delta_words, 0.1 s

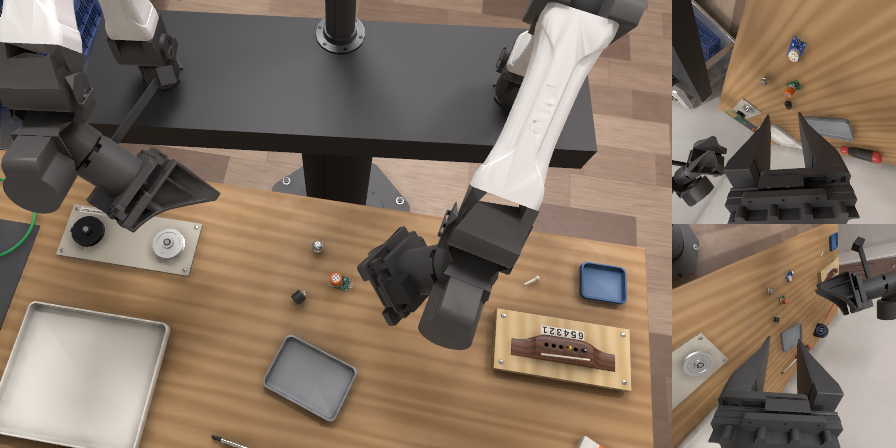R -170 655 296, 68 67 -31, 50 -72 -48, 37. L 68 731 218, -63 77 9, 48 48 -73, 38. Camera 838, 0 93 35, 100 0 0

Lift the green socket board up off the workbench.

R right 8 down 4 near 12 tipaway 6 cw 3 tipright 3 L left 9 down 8 near 6 tipnear 10 cw 15 tipleft 1
